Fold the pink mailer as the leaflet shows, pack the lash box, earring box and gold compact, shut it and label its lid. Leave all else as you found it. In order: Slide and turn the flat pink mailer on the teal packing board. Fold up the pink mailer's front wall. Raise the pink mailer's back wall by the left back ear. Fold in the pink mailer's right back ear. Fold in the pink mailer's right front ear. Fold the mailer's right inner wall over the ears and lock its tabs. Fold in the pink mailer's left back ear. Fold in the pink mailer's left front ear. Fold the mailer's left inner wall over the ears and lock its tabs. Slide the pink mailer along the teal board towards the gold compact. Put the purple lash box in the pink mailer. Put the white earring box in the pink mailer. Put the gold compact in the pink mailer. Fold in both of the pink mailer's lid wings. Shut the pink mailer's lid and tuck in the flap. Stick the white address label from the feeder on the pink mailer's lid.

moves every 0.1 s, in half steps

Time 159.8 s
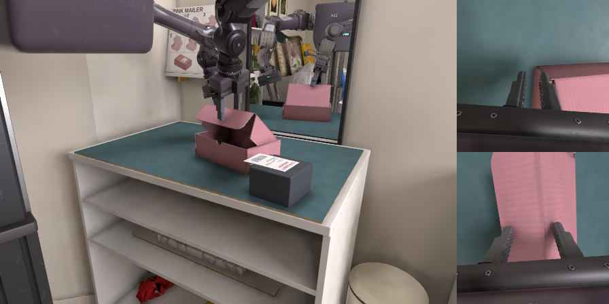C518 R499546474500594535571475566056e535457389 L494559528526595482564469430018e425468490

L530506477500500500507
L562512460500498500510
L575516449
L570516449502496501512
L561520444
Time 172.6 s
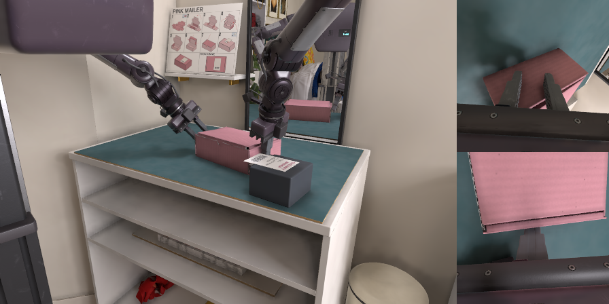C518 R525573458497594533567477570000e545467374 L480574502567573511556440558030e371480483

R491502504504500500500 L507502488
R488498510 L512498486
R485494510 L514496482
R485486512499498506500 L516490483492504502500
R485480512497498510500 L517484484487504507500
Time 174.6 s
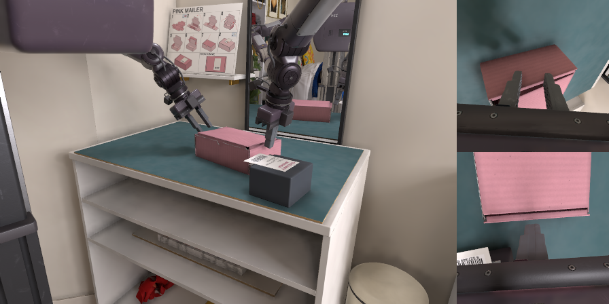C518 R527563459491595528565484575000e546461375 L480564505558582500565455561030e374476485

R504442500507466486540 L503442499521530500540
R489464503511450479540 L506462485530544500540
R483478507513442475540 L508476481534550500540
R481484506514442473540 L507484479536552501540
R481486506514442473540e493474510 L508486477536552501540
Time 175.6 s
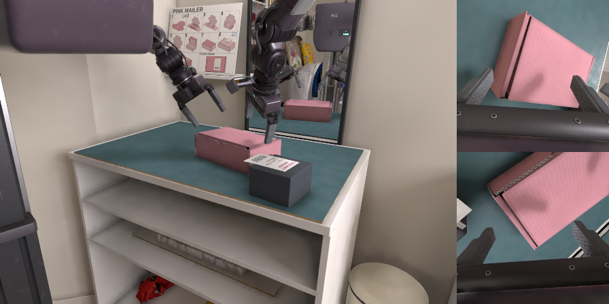C518 R519554463496589546456458579110e546448374 L484554495556583499573450454110e374471487

R478506507513442475500e506522494 L509508475536550501500
R479516505513444475500e504528497 L509520475534548500500
R479546505509460482500e496542512 L509544480522534501500
R485564508506480492500e493562512 L507562486511516501500e516514504
R492548502504492497500e497552505 L505546491504506500500e520516504
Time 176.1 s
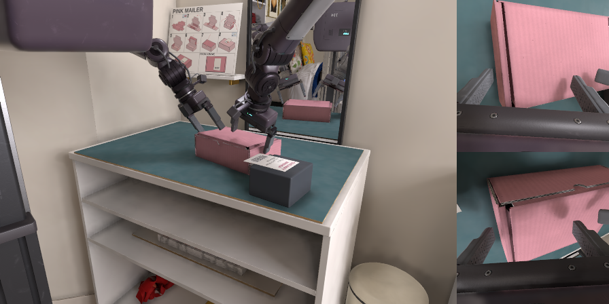C518 R514565465492586551425462553110e546458375 L486565491556583500554463424110e378474487

Re500518500
R500498496500500500500
L497496496
hold
hold
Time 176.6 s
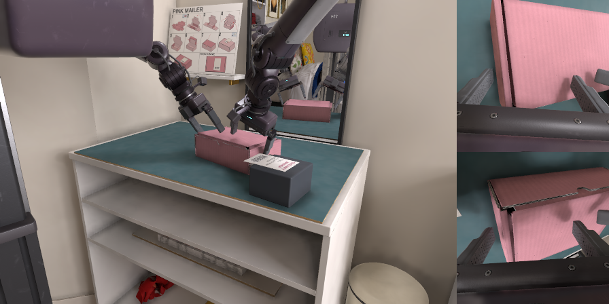C518 R514565465492586551424462553110e546460375 L486565491556583500554464424110e378476488

R501500498
L501500498
hold
L499498497
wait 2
R500498500502500501490 L501496498498500499490
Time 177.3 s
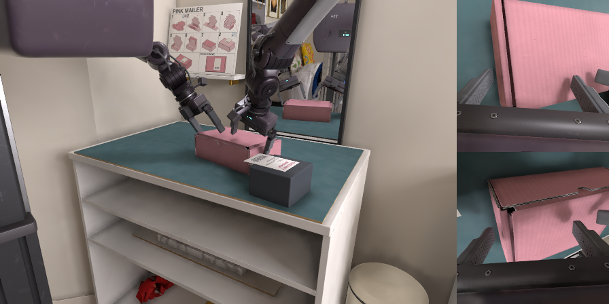C518 R514565465492586551424462553110e546460375 L486566491556583500554464424110e379476488

R499498502503498504500 L504494497497500496500
R496498503 L505496496
R494498503 L505498491
R491498504 L508498489
R493496505 L508498489
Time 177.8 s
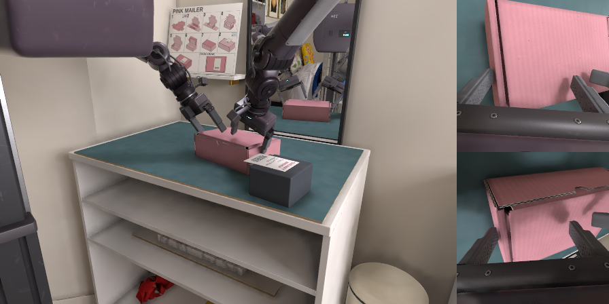C518 R513565467491585551424460552101e545461375 L487565490557582499554462425106e379476488

R494492506498500504500 L511492492496502503500
R495486509495500509500 L513484493491502504500
R495482509494498511500 L514480496488502505500
R495480509494498511500 L512480495488502505500
R494480506494498511500 L511482492490502506500
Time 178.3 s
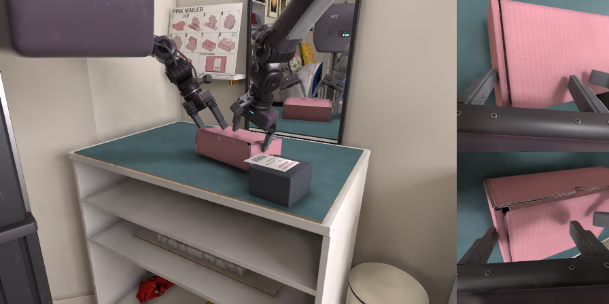C518 R514563468487588545427460555102e545459377 L488563491551586495557462427102e382476489

R494480506495498509500 L511482492490502506500
R493486505499500506500
R491492504 L509492491
R489494503503498504500
hold
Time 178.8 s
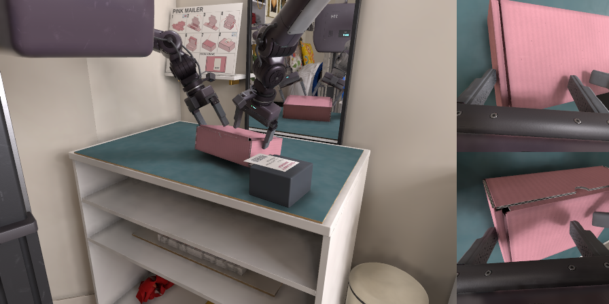C518 R514561468484589542428461557102e544458377 L489561491548588491558461429102e385475490

R491494504
R491494504503498504500 L507494490496502498500
R489486503497498510500 L506486489492502502500
R487478502492498516500 L505478487485502508500
R487476502489500517500 L505476487483502511500
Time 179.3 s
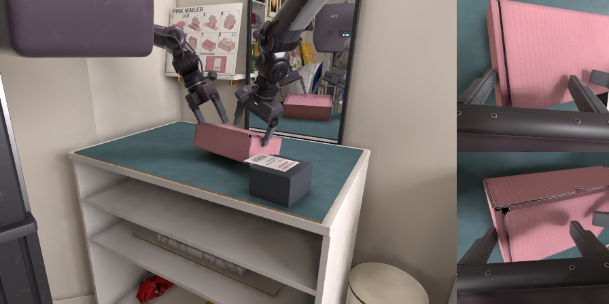C518 R514559468478591536431460560102e544458378 L488559491542589486561460431102e387475491

R487478502488500519500 L507476488483502511500
R487478502488498519500 L507478488481502510500
R487480502488498519500 L507480488480500512500
R489480503488498519500 L507482488482500513500
R489482503488500519500 L509484487483502511500
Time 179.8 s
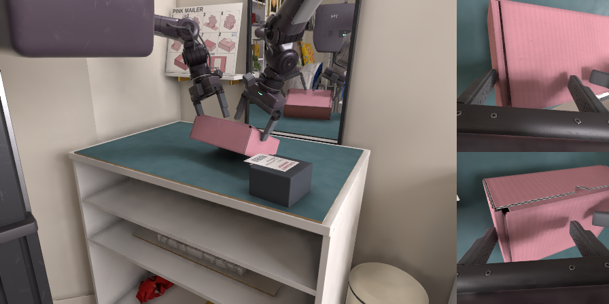C518 R514555467465591522437460566102e541457382 L488555491529592472567460438102e396473492

R489484503489500517500 L508484489481502510500
R489486503489498517500 L508484489481500510500
R489486503488498519500 L508486489483500511500e555488502
R489488503488500519500 L508488489483502511500e558478501
R491488504488500519500 L510488490481502510500e564476500
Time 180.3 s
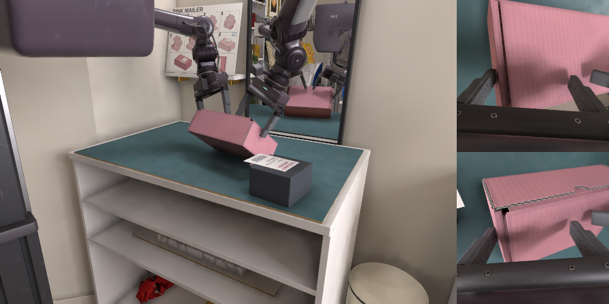C518 R514553467453588509442462572102e535457389 L488553490516590458572461443102e408470493

R489490503488500519500 L508488489481500510500e564482498
R488490505488500519500 L509488491483500511500e568484491
R489492503491500518500 L509490491483500511500e573486487
R489492503496500512500 Le547492489
L508492489
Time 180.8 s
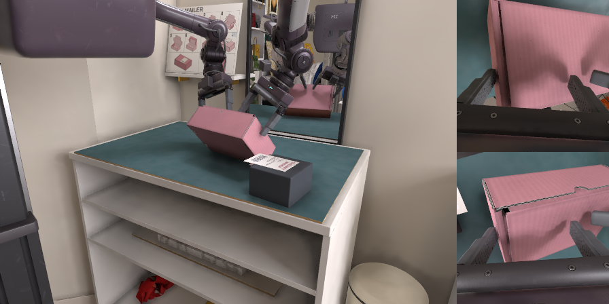C518 R514551468444583499446464576102e527461397 L488551491507586449577463448102e422465492

hold
hold
hold
hold
R488500501511502497500 L508498489503500490500
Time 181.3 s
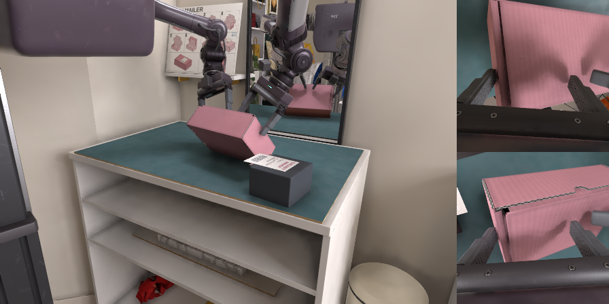C518 R514552468444583500446464576103e526461397 L488551491507586449576463447102e422465491

R488502501519502490500 L507500488511500483500e453500507
R488498501520500488500 L506500485514498478500e443500513
R488498501521500486500 L507500486514498478500
R487502502521500486500 L507502490516500479500
R488504505523500487500 L509504491516500479500
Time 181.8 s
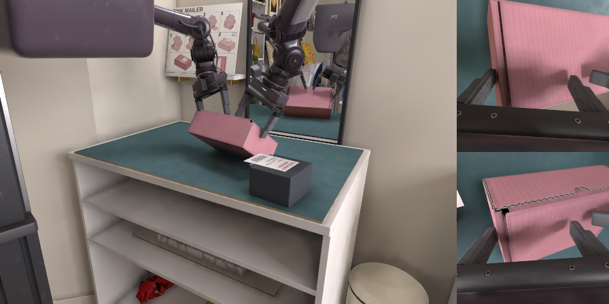C518 R513553467458590514439461569102e537458387 L488553490521591464570460441102e407465494

R491506504523500487500 L509506491516500479500
R491506504520500488500 L510506490514500478500
R491506504520500488500 L510508490514500478500
R490506506523500487500 L507508490516502479500
R490510506523500487500e512504486 L509510491516502479500
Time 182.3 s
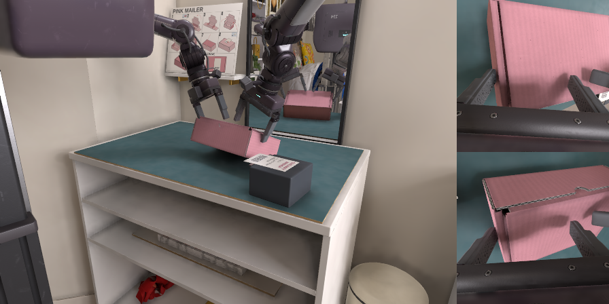C518 R514557467472592529433460563102e543458380 L488557491536591479563460434102e395467493

R493512505523500487500 L511512492516500479500
R494514508521498486500 L510516494516500479500
R493518505521498486500 L508518493515502481500
R490520502521500486500 L506520489515502481500
R488518498520500488500 L503520486516502479500
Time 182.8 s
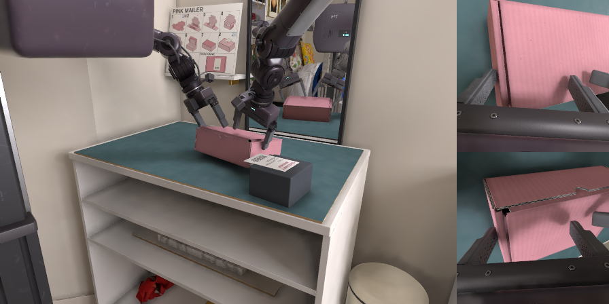C518 R514562468486589543427461557102e545460377 L488562491548587493558462428102e386470491

R486518497519498490500 L502518483512502481500
R486514497515498492500 L501514485507502486500
R491506495 L498506492503502490500
R499500493 L496498498
R505498491 L494496503
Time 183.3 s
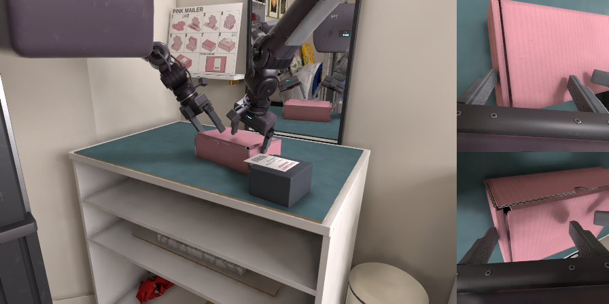C518 R513565466491586551424461553100e546462374 L487565490557582498554462425100e381471490

R509498487 L490498506
R508492489 L487502502
R504486493 L490506497
R503484495 L495510497
R505486496 L498514499
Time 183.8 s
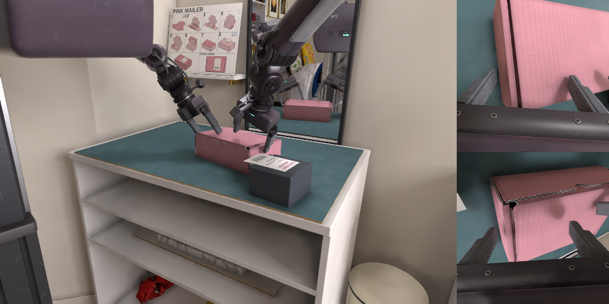C518 R515563464491585551425460552100e547461371 L485567491557582498553461425100e380472489

L499514497
L500512496
R500498496 L500508496502500501500
hold
hold
hold
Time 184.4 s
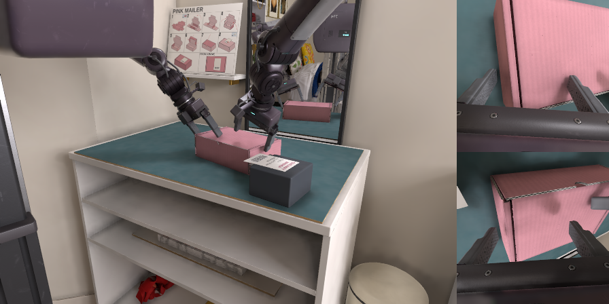C518 R515562464491585551425460552100e548460371 L485570491557582498553461425100e380473489

R498456483501514503473 L500450500495492502493
R496418464501534507460e516458465 L500406504484482505472e492484498
R491432441502556510460e516472461 L501414507468464510500e500472504
R484470424503576515460e512506468 L502450508450444514470e519478510
R484492419509584518460e510528473 L509476514446436517500
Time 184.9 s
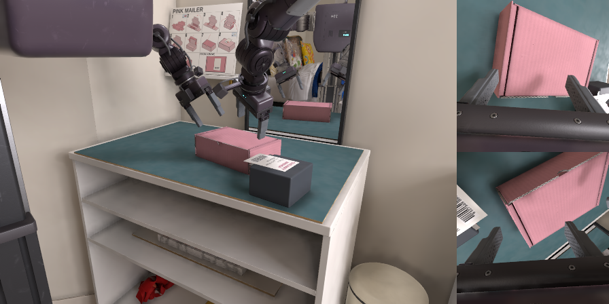C518 R513549452505584553455454577081e551456362 L485554493553585493573450454088e379467490

R488500421513584518461e507536483 L510490512446436521500
R487502423517582518500e501544494 L510492510448436522500
R483506421522578518500e495570493 L509488509452436522500
R483520425525574518500e491602486 L505486507456438524500
R486538429528568515500e478620477 L504484505458442523500
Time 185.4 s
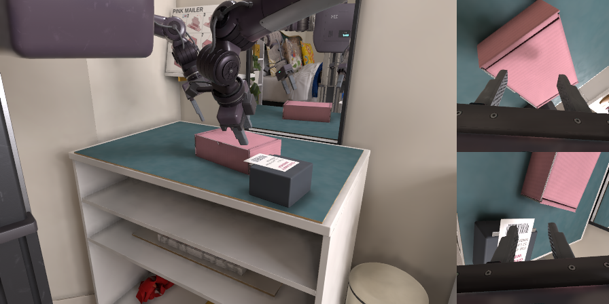C518 R509551432532578554527438574042e551473358 L487551497542588479589464529070e388468492

R489536444522550509500e478600477 L508484506459442526500
R494518472511524506500e486548488 L507484508456436531500
Re494508499 L508486506466448525500
L502494501485476512500
hold
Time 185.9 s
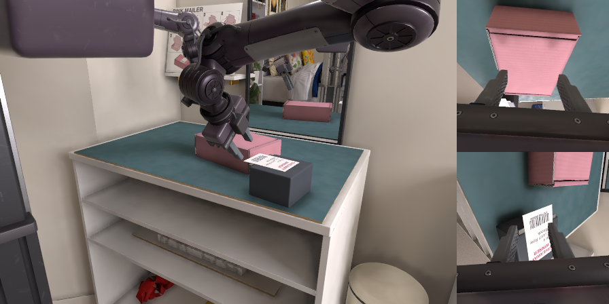C518 R508556425540574553546433559042e548486354 L489548499535588469569498573070e396469493

L497498496
hold
hold
hold
R496498498
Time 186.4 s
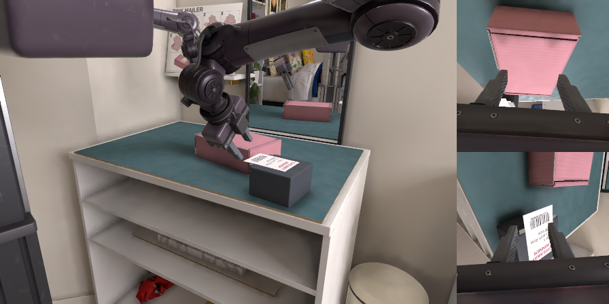C518 R508556425540574553545433559042e548486354 L489548499535588469569498572070e396469493

hold
hold
R499498497
hold
R500500500
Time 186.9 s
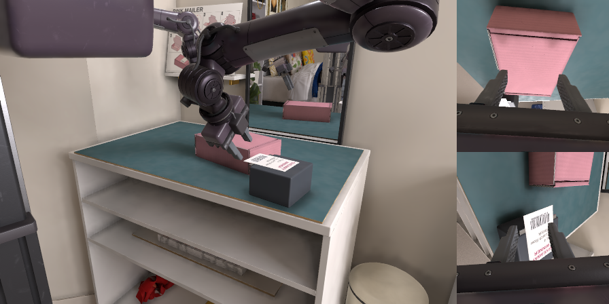C518 R507556425540574553545433559042e548486354 L489548499535588469569497572070e396469493

R506516510
R517532520
R523536526
R521534525
R513520514
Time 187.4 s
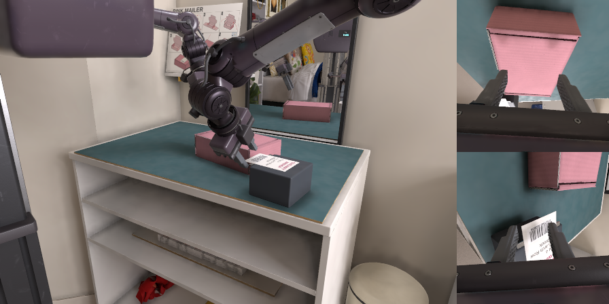C518 R512565431541574553545433559042e549474364 L489548499535588469569498572070e396469493

hold
hold
R499498497500500500460
R498500499500500500460
R499500497500500500460
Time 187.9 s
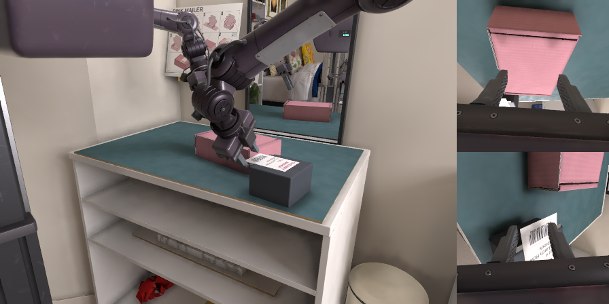C518 R512565431541574553545433559042e549473365 L489548499535588469569497572070e396469493

R499498497
hold
R499498497500500500465
hold
hold
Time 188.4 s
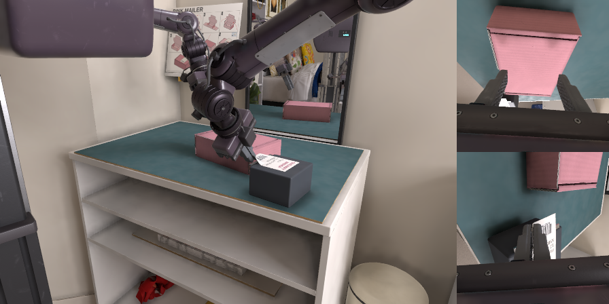C518 R513565432541574554545433559000e549473365 L489548499535588469569497572070e396469493

hold
hold
R499500493
R503484490e505492491
R507464486
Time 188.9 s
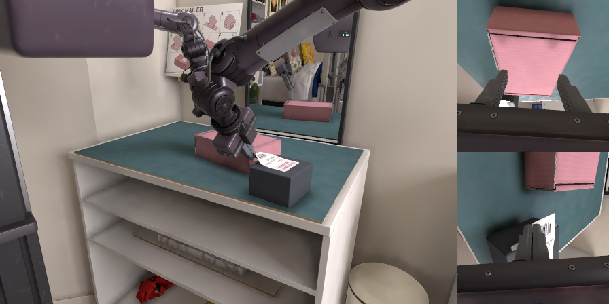C518 R513562431540574554545433559000e549473364 L489548499535588469569498572070e396469493

R514454482
R516454483
R516454486
R516456486
R515456488e509480480
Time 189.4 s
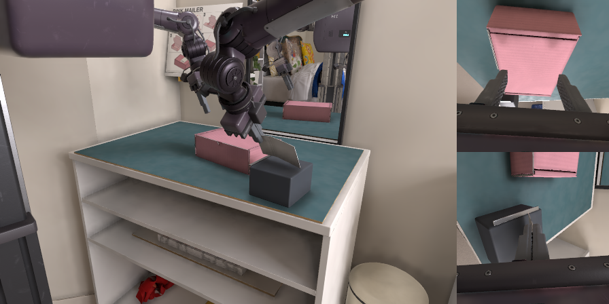C518 R518550427540574553545433559000e553471354 L489548499535588469569498572070e396469493

R514454487
R512454486
R511456488
R506474492
hold
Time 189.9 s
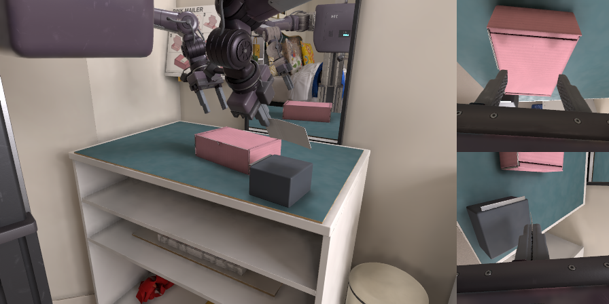C518 R520540425540574553545433559000e554466350 L489548499535588469569497572070e396469493

hold
hold
R490502515501484498500
R480504533503466499500
R481502540504460500500e507464452
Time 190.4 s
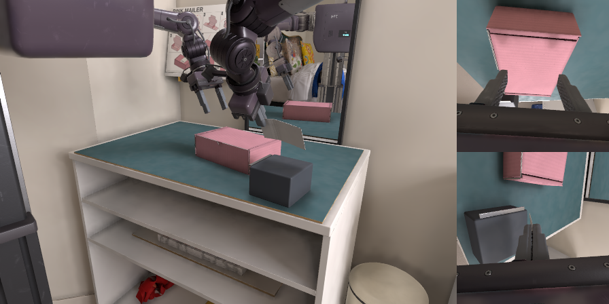C518 R519542429534574558537433564000e555464345 L489548499535588469569498572070e396469493

R478500550505452498500
R472500562507442499500
R468498569509436500500
R469496567509434500500e502486513
R469496567507434499500e497488530
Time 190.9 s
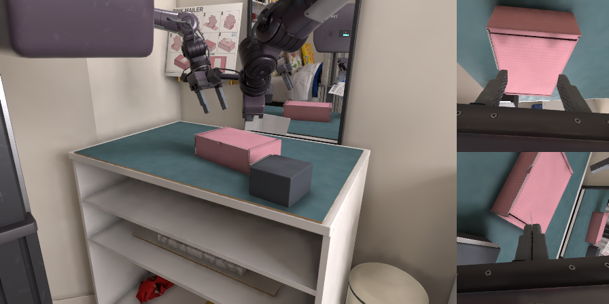C518 R511542448495570571495429570000e556458342 L489548499535588469569497572070e396469493

R469496567509434500500e495490543
R468502565508436502500
R468508565505436503500
R470520565505436503500
R472534562504438505500
